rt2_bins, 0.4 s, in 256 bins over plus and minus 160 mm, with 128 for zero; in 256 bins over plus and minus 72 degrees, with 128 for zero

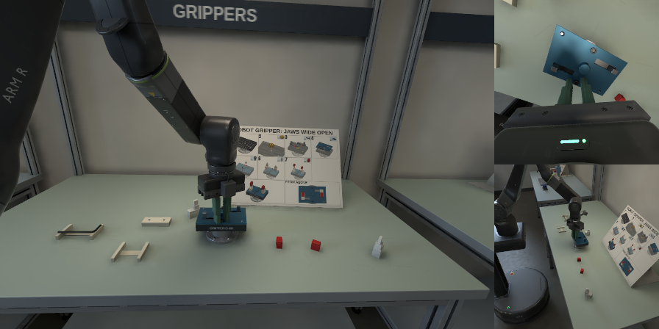R 512 -215 77, 0 0 -100, 56 -83 0, 16. Base. Camera -1 -278 396, 95 0 -32, 1 -100 4

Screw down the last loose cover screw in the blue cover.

0 128 128 128 128 127 212 219 128 128 128
